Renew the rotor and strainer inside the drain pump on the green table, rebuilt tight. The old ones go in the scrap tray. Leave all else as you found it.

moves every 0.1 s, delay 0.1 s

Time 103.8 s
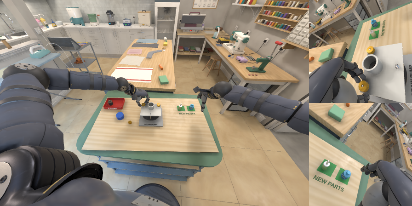C546 R575621364500600500514500599096t515488623i521606624m504606625r487607622l472604602e610554270 L481629370500600500414500449028t514475624i524432625m507432625r490460566l478461560e399548319 E522546

L500501499500505500500
hold
L500500499
R500500500 Lt501497500i500504500m500504500
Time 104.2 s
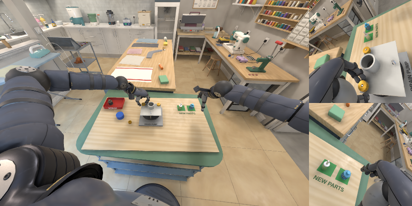C546 R575620364500600500514500599096t515488623i521606624m504606625r487607622l472604602e611554270 L481629370500600500412500453028t514475624i524432625m507432625r490460566l478461560e399549318 E522546

Lt501496500i500505500m500505500
L499500499500498500500i500505500m500505500
L499499499500497500500t500497500i500504500m500504500
L500499499500497500500t500497501i500501500m500501500
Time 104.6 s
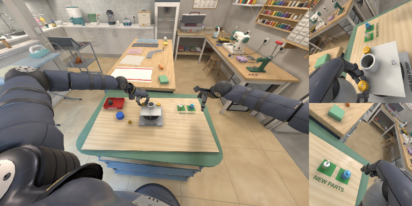C546 R575620364500600500514500599096t515488623i521606624m504606625r487607622l472604602e610554270 L481629370500600500413500451020t515471624i524436626m507436626r490460566l478461560e399549318 E522546

L500500499500497500500t500499500i499502499m500501499
R499499500 L499500499500496500500t501493498i499506498m499506498r500500499l501500499
L499500499500488500500t502483494i498511497m499510496r500500497l501500497e497503498
L499500499499478500500t502477491i498514495m499514494e495509497
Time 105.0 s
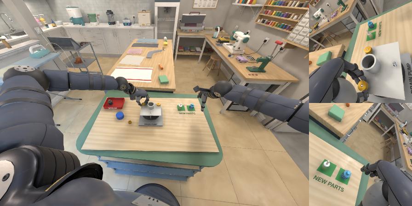C546 R575620364500600500514500599096t515488623i521606624m504606625r487607622l472604602e610554270 L481629370500600500418500443016t515468624i524437625m506437625r490460565l479461559e398549318 E522546

L499500499500472500500t502479492r500500497
L499500499500469500500t503479492i498514495m499513494r500500497l501499497
L499499499500467500500
L499499500500462500500r500500497
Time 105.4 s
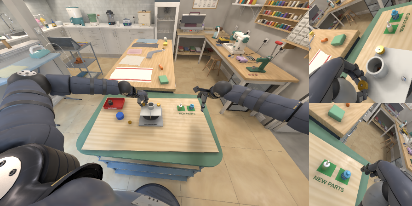C546 R575621364500600500514500599096t515488623i521606624m504606625r487607622l472604602e610554271 L481630370500600499452500413014t514467623i525438625m505438625r490460561l479460555e399553318 E522546

L500500500500454501500m500513495r500500497l500500498
L500499500500448501500e533504522
L500499500500446500500t502480493i497513496m500511496r500499497l500500498
L500500500500446500500t502482493i497512496m500510496l500499498e544506522
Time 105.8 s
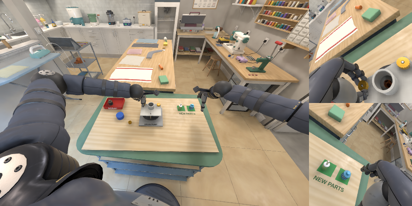C546 R575621364500600500514500599096t515488623i521606624m504606625r487607622l472604602e610554271 L481630370501600500524499403014t515468624i525439625m505439625r491460558l479460553e411556326 E522546

L499499500500446501500t502483494i497510497m500508497
R500500499 L499499500500447501500t502485495i497509497m501507497r499499499e542509515
L500500500500447501500t502486496i498508498l500499499
R500500499 L499500499500446501500m500506498r499499499e538508509
